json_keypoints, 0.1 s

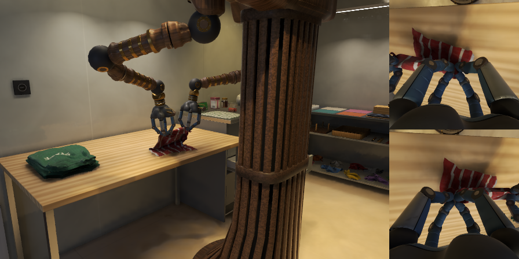R 563 -121 935, 4 21 -98, 70 70 18, 8, tips 0 -14 173, 12 0 172, 0 14 173, -11 -1 171. L 561 67 935, 5 -20 -98, -71 68 -18, 10, tips 0 16 174, 13 1 172, 1 -14 173, -13 1 173. Base. Camera -684 1067 1319, 69 -69 -22, -71 -71 0
{"right": {"points": [558.7, -145.6, 1051.8, 553.5, -130.5, 932.1, 573.3, -110.7, 937.1], "thumb": [0.0, -14.1, 173.2], "index": [12.3, 0.0, 172.4], "middle": [0.5, 13.9, 172.7], "ring": [-11.0, -1.1, 170.8]}, "left": {"points": [555.6, 91.6, 1052.6, 550.5, 77.4, 932.6, 571.8, 57.0, 937.9], "thumb": [0.0, 15.5, 173.9], "index": [12.8, 1.2, 172.2], "middle": [0.5, -14.0, 172.7], "ring": [-12.9, 0.6, 172.8]}, "base": [0.0, 0.0, 0.000]}

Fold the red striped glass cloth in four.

{"right": {"points": [563.7, -144.3, 1074.8, 565.5, -125.9, 955.8, 579.3, -112.0, 959.9], "thumb": [0.0, 5.9, 159.2], "index": [-15.8, -0.3, 149.8], "middle": [-0.3, -16.9, 149.6], "ring": [16.0, 0.1, 150.5]}, "left": {"points": [561.6, 94.7, 1074.8, 563.3, 77.6, 955.7, 577.6, 64.1, 959.5], "thumb": [0.0, -5.0, 159.6], "index": [-16.1, -0.3, 149.9], "middle": [0.0, 16.1, 150.1], "ring": [16.6, -0.2, 149.6]}, "base": [0.1, 0.0, 0.000]}
